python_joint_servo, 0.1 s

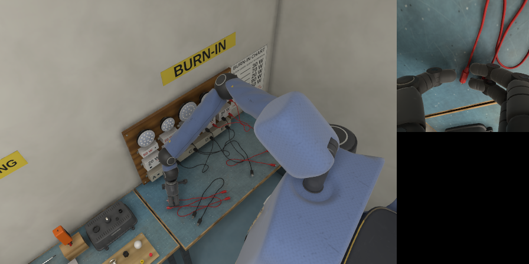R joints 80 25 -120 95 -50 -17 16, 715 -84 19, 11 6 -99, -78 62 -4, 22, tips 0 -23 159, 15 21 160, -15 21 160. Torso joints 919. Base. Camera 8 395 1424, 47 -50 -73, -78 -61 -8
arm.servo_j([1.397, 0.444, -2.102, 1.664, -0.879, -0.291, 0.271])
arm.gripper.move(0.022)
arm.move_thumb(0.000, -0.023, 0.159)
arm.move_index(0.015, 0.021, 0.160)
arm.move_middle(-0.015, 0.021, 0.160)
torso.move(0.919)
base.move(0.000, 0.000, 0.000)

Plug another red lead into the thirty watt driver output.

arm.servo_j([1.384, 0.442, -2.104, 1.651, -0.866, -0.296, 0.259])
